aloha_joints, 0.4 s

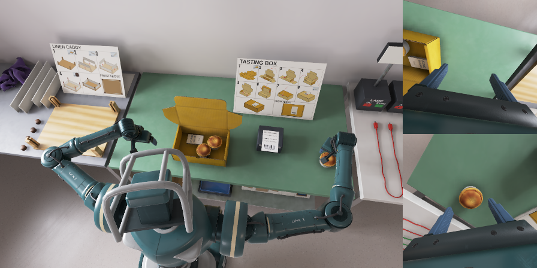R joints 91 77 -92 71 -93 80 -157, 464 -600 100, 15 -9 -98, 50 87 0, 81. L joints 100 67 -93 127 87 -86 60, 398 258 147, 21 -1 -98, 0 100 0, 97. Torso joints 354. Base. Camera -115 -219 1220, 48 17 -86, 18 -98 -9
[1.748, 1.176, -1.620, 2.217, 1.512, -1.508, 1.041, 0.88, 1.587, 1.352, -1.605, 1.235, -1.630, 1.393, -2.732, 0.74, 0.354, 0.000, 0.000, 0.000]

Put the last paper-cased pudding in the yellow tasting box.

[1.748, 1.174, -1.620, 2.215, 1.513, -1.509, 1.040, 0.88, 1.545, 1.318, -1.614, 1.182, -1.618, 1.343, -2.748, 0.77, 0.354, 0.000, 0.000, 0.000]
